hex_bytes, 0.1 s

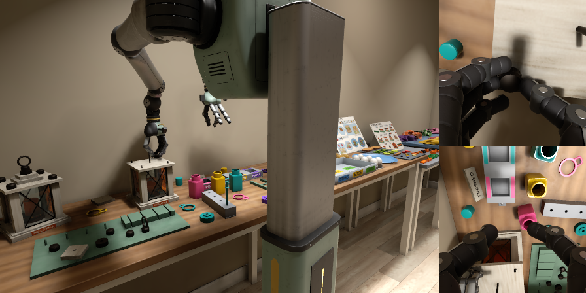R -41 103 1162, 0 100 -1, 61 -1 -79, 29, tips 0 -24 145, 23 103 129, 0 23 146, -23 101 131. L -302 235 1120, 0 100 0, -75 0 -66, 18, tips 0 15 144, 23 -10 145, 0 -20 147, -23 -10 145. Base. Camera 426, 0 18 98, 100 2 0

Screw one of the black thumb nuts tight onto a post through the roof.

8057FD802800800800C388008008008008008008008008008008008007FD8047F68007FCAADFA78008118038007F780D8007EA80C8007F780D800800800
